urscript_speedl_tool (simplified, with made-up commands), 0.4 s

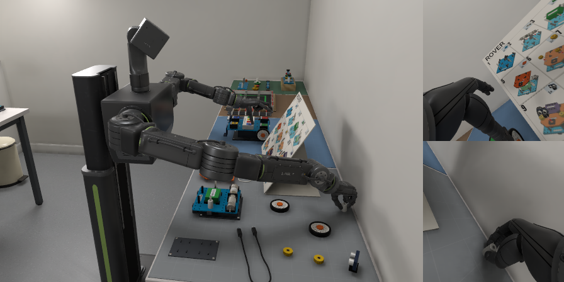R 416 624 958, 23 97 8, 92 -24 30, 8, tips 13 29 104, 20 49 105, 5 51 105, -8 34 48, -18 34 44. L 219 502 1497, 56 83 -2, -83 56 3, 81, tips 13 11 103, 20 -89 104, 5 -89 105, -9 -33 56, -18 -32 50. Base. Camera 645, -1 38 92, 100 1 0

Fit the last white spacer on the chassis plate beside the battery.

right: speedl(in_tool([0.008, 0.010, -0.079, -0.12, -0.02, 0.03]), a=5)
right: rq_move(255)
right: set_thumb([0.000, 0.000, 0.000])
right: set_index([0.000, 0.000, 0.000])
right: set_middle([0.000, 0.000, 0.000])
right: set_ring([0.000, 0.000, 0.000])
right: set_little([-0.001, 0.003, -0.003])
left: speedl(in_tool([0.000, 0.000, 0.000, 0.00, 0.00, 0.00]), a=5)
left: rq_move(0)
left: set_thumb([0.000, 0.000, 0.000])
left: set_index([0.000, 0.000, 0.000])
left: set_middle([0.000, 0.000, 0.000])
left: set_ring([0.000, 0.000, 0.000])
left: set_little([0.000, 0.000, 0.000])
set_base([0.000, 0.000, 0.000])
